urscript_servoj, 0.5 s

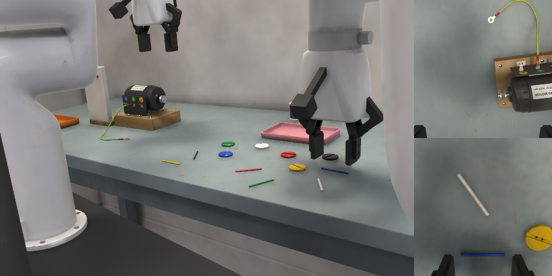R joints 39 13 6 123 -2 44 -137, 402 13 843, 0 0 -100, -5 100 0, 50. L joints -75 -23 48 127 18 70 144, 433 470 998, 0 0 -100, 0 100 0, 89. Camera -162 -295 1049, 66 70 -28, 71 -70 -8
servoj([0.6887, 0.2224, 0.1012, 2.1492, -0.0331, 0.7744, -2.3829]) # right
rq_move(112) # right
servoj([-1.3163, -0.4072, 0.8366, 2.2087, 0.3169, 1.2298, 2.5097]) # left
rq_move(0) # left

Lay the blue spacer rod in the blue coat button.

servoj([0.6875, 0.2481, 0.1016, 2.1603, -0.0382, 0.7380, -2.3794]) # right
